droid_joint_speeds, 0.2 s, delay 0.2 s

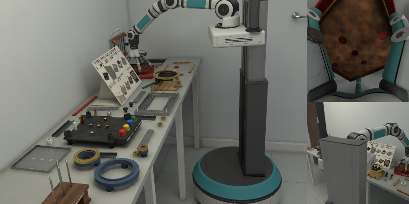R joints 26 75 54 1 50 -31, 685 -307 52, 2 0 -100, 100 7 2, 158, tips 0 -110 133, 97 -32 138, 59 85 137, -59 86 137, -99 -32 137. Torso joints 869. Base. Camera 315 2055 735, 10 -92 -37, -99 -8 -8

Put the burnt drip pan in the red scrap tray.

[0.00, 0.21, -0.21, 0.00, 0.00, 0.02, 0.00, 0.000, 0.000, 0.000, 0.000, 0.000, 0.000, 0.000, 0.000, 0.000, 0.000, 0.000, 0.000, 0.000, 0.000, 0.000, 0.000, 0.000, 0.000, 0.00]
